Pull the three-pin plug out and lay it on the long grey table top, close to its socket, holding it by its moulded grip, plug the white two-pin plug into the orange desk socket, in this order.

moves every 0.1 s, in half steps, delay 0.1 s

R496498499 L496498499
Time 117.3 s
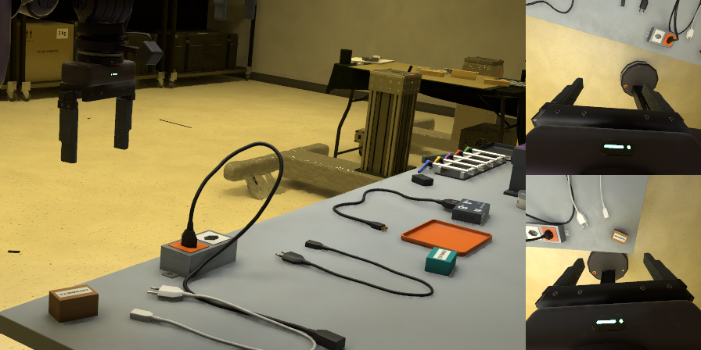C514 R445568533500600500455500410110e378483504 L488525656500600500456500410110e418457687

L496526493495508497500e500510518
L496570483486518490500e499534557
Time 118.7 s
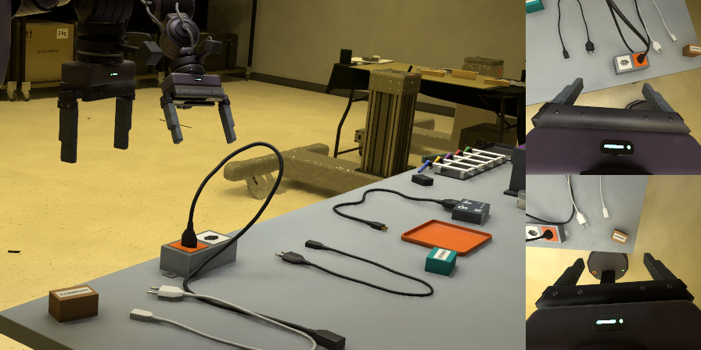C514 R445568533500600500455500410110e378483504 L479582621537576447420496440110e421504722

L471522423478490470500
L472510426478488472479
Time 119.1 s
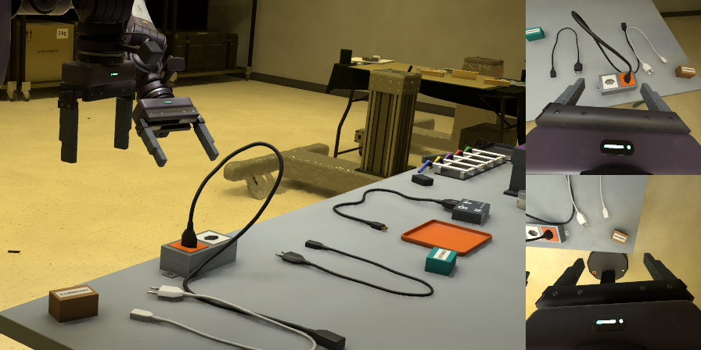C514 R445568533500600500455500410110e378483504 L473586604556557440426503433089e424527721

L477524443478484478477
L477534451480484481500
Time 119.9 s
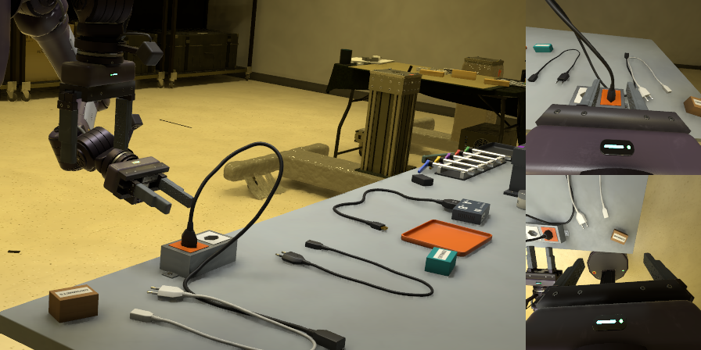C514 R445568533500600500455500410110e378483504 L473601587578526444442500419048e408575701

hold
hold
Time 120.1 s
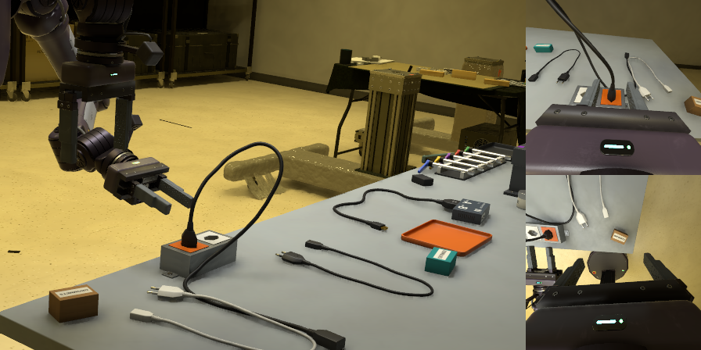C514 R445568533500600500455500410110e378483504 L473601587578526444442500419048e408575701

hold
L498498500
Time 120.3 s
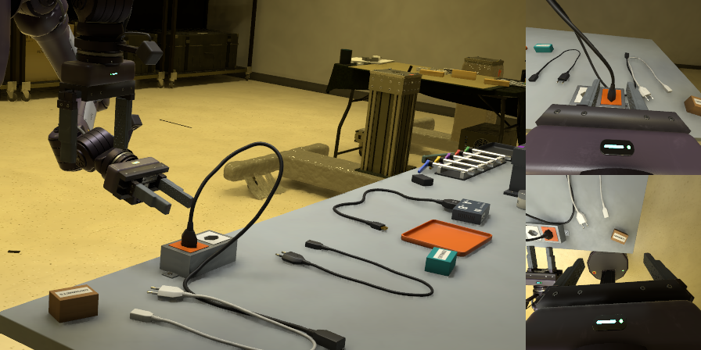C514 R445568533500600500455500410110e378483504 L473601587578526444442500419048e408575701

hold
hold
L511532490498500500490e508510483
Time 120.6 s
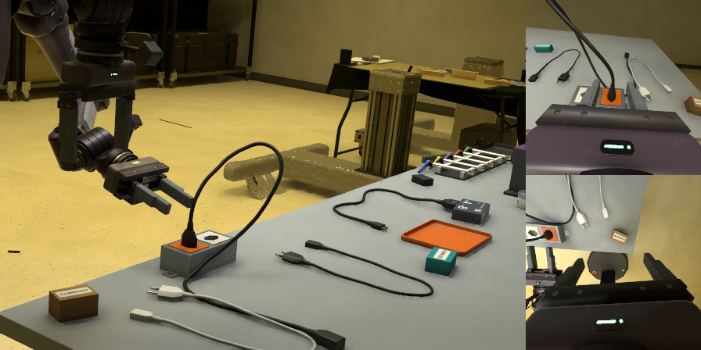C514 R445568533500600500455500410110e378483504 L473601587578526444442500419048e408575701

L525562479498500500484
L528558478
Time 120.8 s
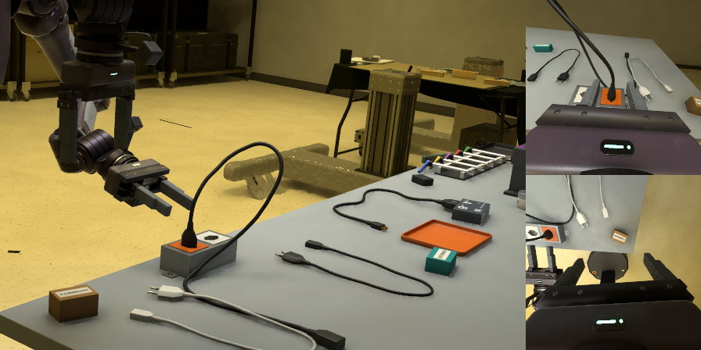C514 R445568533500600500455500410110e378483504 L475606586578526444442500419048e409577698

L520540484
L510520492
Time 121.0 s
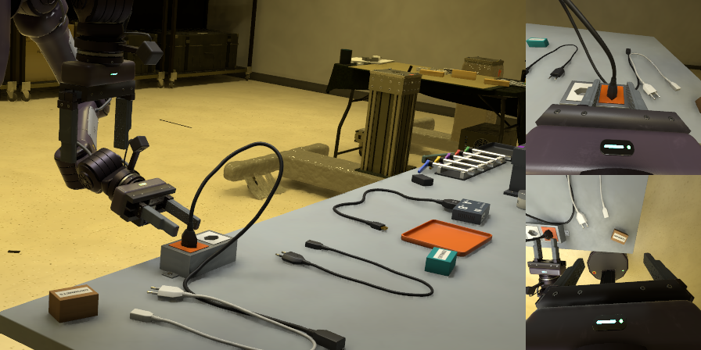C514 R445568533500600500455500410110e378483504 L478612583578526444442500419033e409579695

hold
hold
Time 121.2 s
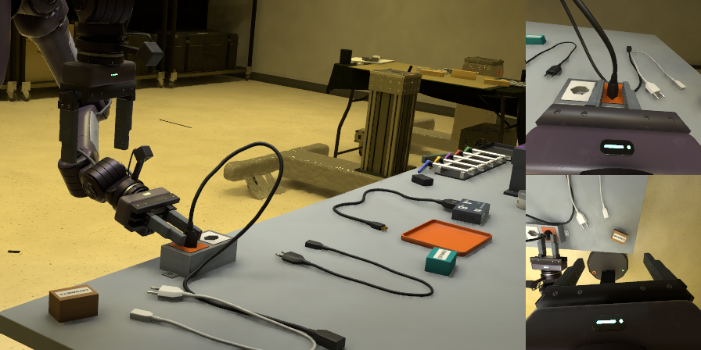C514 R445568533500600500455500410110e378483504 L479614582578526443442500419032e409579694

L498498501500500500468
hold
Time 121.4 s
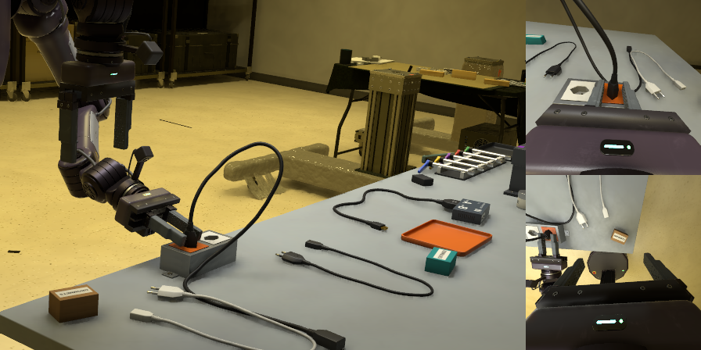C514 R445568533500600500455500410110e378483504 L479613583578526443442500419026e409579694

hold
hold
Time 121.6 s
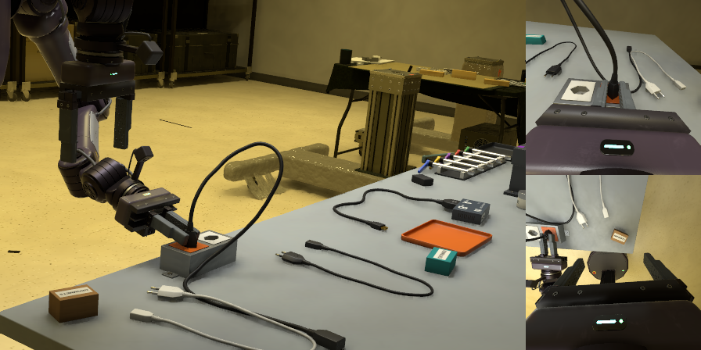C514 R445568533500600500455500410110e378483504 L479613583578526443442500419019e409579694

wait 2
L498492500
L498486500
L498482500
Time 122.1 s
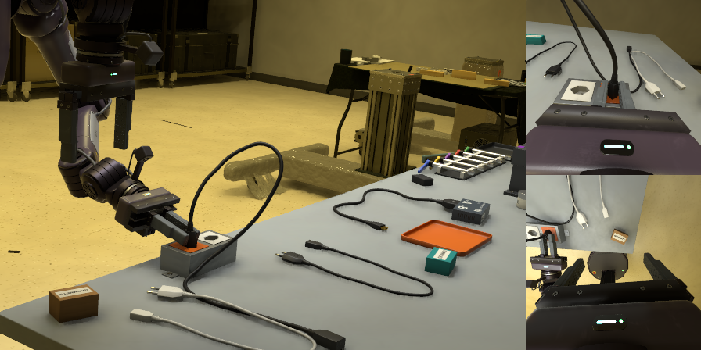C514 R445568533500600500455500410110e378483504 L479613583578526444442500419019e409579694

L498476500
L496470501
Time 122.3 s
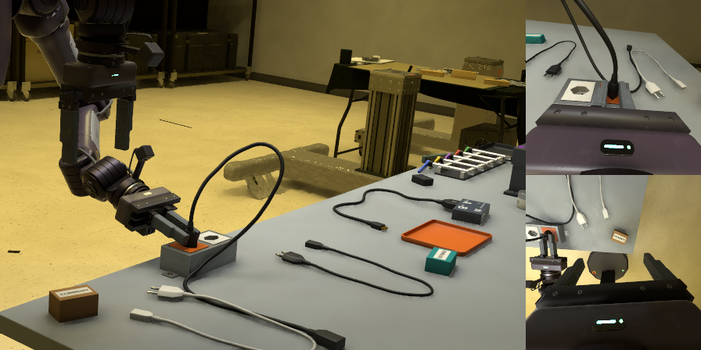C514 R446568533499600500455500410110e378483504 L479613582578528444441500419019e409579695

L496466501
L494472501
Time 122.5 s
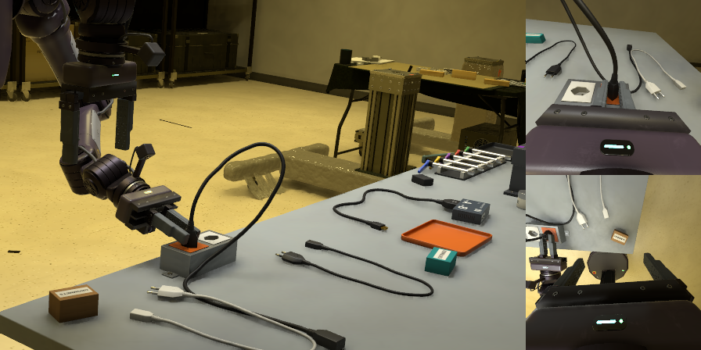C514 R445568533500600500455500410110e378483504 L480609582579525443442499419021e410578695

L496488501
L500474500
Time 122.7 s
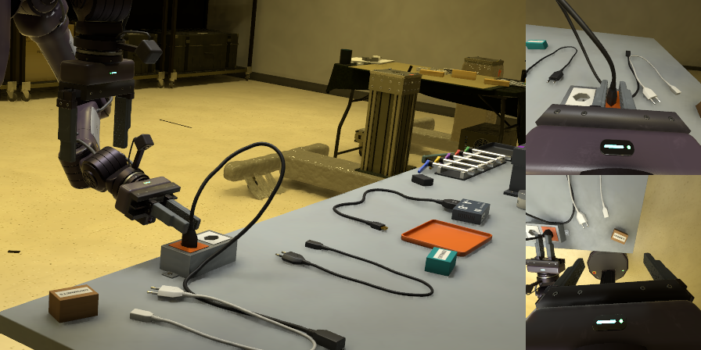C514 R445568533500600500455500410110e378483504 L478607583578525443442499419021e410578696

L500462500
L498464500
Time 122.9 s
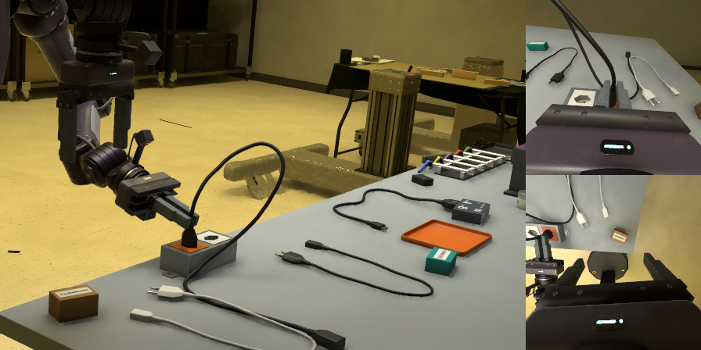C514 R445568533500600500455500410110e378483504 L479605583578527444442500419010e410577696

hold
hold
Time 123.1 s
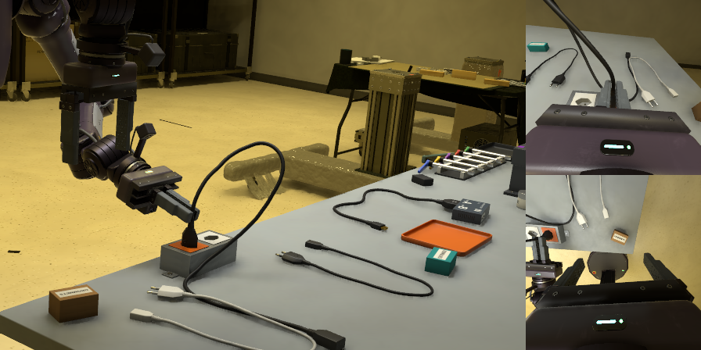C514 R446568533499600500455500410110e378483504 L479603583578528444441500419008e411577697

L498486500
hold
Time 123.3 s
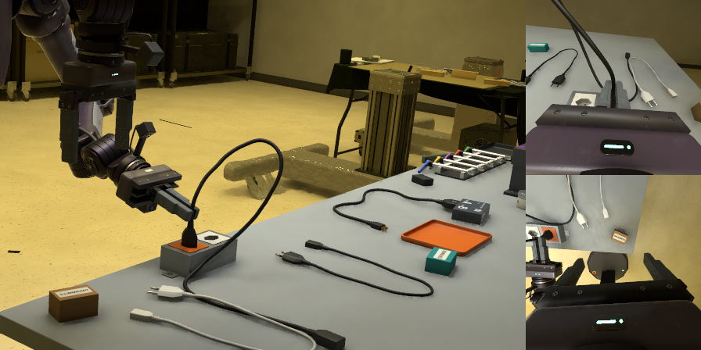C514 R445568533500600500455500410110e378483504 L479603583578527444442500419006e411577697

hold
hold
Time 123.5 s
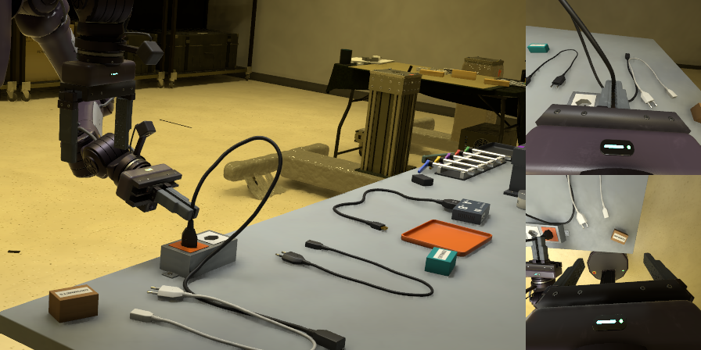C514 R445568533500600500455500410110e378483504 L479603583578527444441500419006e411577697

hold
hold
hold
